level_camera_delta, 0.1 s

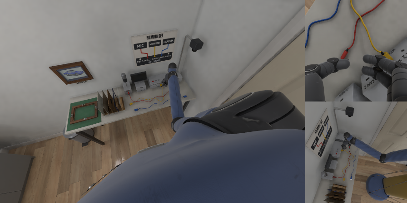R 176 865 767, -1 100 0, -85 -1 52, 28, tips 0 -26 158, 15 25 160, -15 24 160. Base. Camera 931, 0 84 55, 100 0 0

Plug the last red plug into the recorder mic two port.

R518505492500527499499t500500500i500500500 B500500500
